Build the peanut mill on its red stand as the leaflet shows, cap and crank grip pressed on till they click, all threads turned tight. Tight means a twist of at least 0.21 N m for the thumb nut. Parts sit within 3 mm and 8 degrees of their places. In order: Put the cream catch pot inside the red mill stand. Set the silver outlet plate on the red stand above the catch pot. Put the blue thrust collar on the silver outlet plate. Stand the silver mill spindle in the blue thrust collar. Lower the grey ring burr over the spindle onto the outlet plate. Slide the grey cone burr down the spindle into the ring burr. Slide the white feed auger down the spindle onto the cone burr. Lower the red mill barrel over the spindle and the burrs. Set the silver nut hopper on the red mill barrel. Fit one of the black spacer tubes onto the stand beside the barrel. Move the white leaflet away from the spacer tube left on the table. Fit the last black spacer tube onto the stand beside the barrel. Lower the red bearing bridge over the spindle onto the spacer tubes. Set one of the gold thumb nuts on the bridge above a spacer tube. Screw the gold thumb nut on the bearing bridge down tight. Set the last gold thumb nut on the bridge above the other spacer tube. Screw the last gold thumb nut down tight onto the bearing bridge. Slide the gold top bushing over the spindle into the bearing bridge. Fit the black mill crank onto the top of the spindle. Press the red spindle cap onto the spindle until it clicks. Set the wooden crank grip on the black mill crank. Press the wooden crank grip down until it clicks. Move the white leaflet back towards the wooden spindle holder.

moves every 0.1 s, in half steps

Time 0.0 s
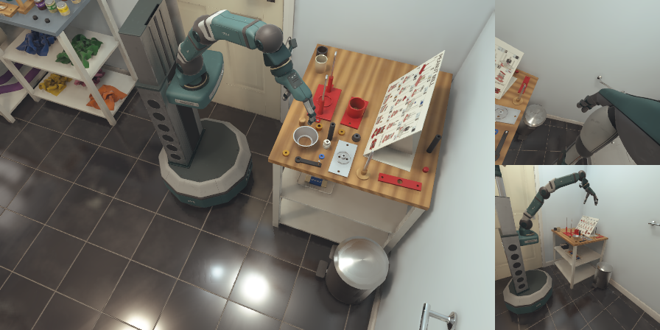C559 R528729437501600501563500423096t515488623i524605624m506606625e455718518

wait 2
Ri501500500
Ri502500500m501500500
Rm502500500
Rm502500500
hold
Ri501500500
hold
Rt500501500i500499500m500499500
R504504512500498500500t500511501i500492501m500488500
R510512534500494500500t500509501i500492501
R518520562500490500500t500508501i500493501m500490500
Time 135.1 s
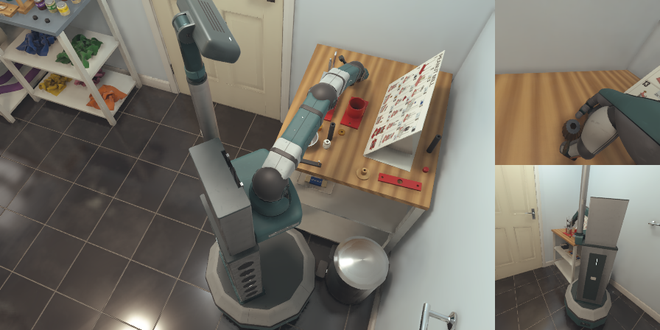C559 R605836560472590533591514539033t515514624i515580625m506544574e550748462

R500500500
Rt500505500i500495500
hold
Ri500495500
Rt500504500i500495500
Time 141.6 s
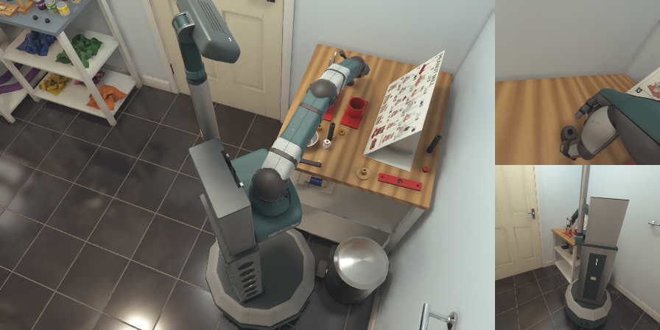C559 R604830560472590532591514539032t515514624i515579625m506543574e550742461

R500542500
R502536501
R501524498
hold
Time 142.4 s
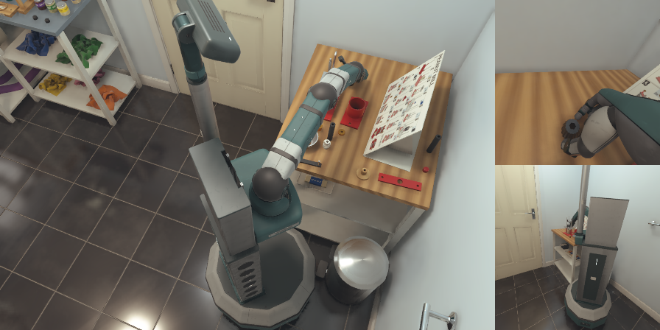C559 R605836560472590532591514539025t515519624i515575625m506543574e550747462

Rt500504500i500496500
Rt500503500i500496500
Rt500503500i500496500
Rt500503500i500496500
Rt500504500i500496500
Rt500504500i500501500
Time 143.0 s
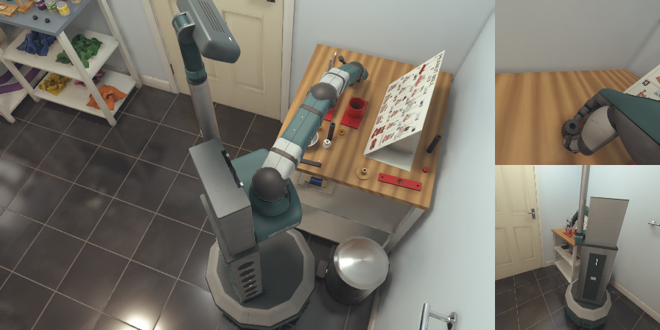C559 R604836560472590532591514539018t515524624i516571625m506543574e550747462

Rt500501500i500499500
Rt500506498i500492498m500500499
Rt501512497i501484496m500500497
Rt501517496i502481495
Rm500500497
Rt501518495m500500497
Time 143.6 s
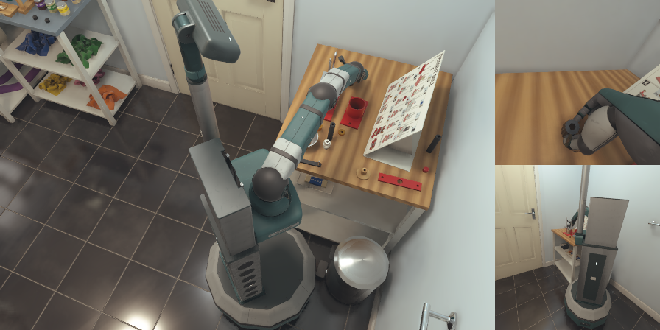C559 R605836560472590532591514539016t515525624i515568625m506543570e550747462

Rm500500497
Rm500500497
R500496500m500500497
R500476500
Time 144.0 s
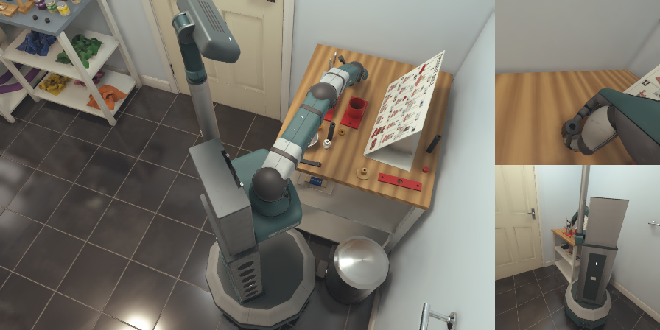C559 R604836560472590532591514539015t515526624i515568625m506543567e550747462

R500448500m500500497
R497418498t502517496i503483495
R493400493t501508498i501492498m500501498
R488390489t500504499
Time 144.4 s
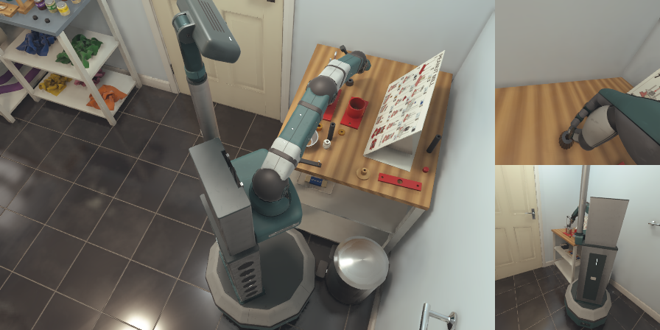C559 R604818559472590533591513539000t516541620i517553621m506544564e549737460

R485396487t499492504i498508504m500500510
R490438490t499493504i498507504
Rt500496503i499504503
R500502500t500502501i500498501
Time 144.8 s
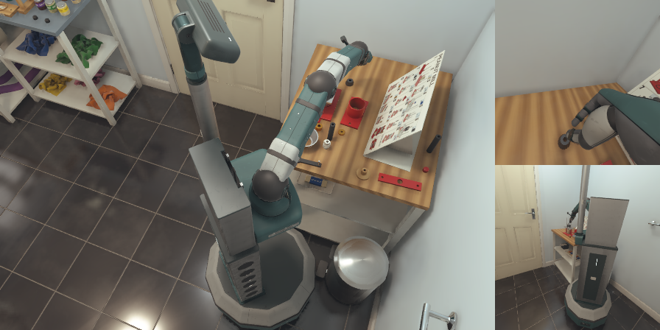C559 R602808557472590533591514539001t515535624i516559626m506543574e546727456

Rt500505500i500495500
Ri501495500
R500504500t500493500i500503500
R504520505t500480500i499520499
